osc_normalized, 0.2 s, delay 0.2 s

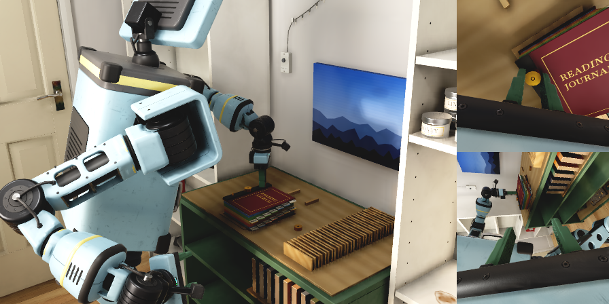R 25 -339 177, 69 65 -32, -3 -42 -91, 60. L 501 190 91, 0 0 -100, -56 -83 0, 24. Base. Camera -281 -1275 817, 38 86 -34, 91 -42 -4

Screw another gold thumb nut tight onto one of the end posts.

[0.000, 0.000, 0.000, 0.000, 0.000, 0.000, -0.09, 0.004, 0.000, 0.000, 0.001, 0.001, -0.667, 1.00, 0.000, 0.000, 0.000]
